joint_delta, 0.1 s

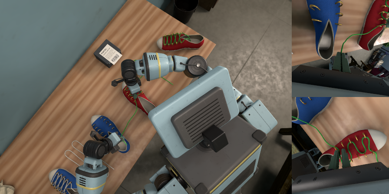R joints 132 -4 -96 55 126 -92 -17, 515 85 107, -38 19 -91, 89 -21 -42, 10. L joints 135 78 -88 123 124 -86 49, 376 284 140, -14 -44 -89, 6 -90 44, 2. Torso joints 312. Base. Camera 321 182 1175, 14 -13 -98, -64 -77 1

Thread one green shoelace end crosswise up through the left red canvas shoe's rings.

R499501500500500501500505 L500500500500500500500499 B500500500
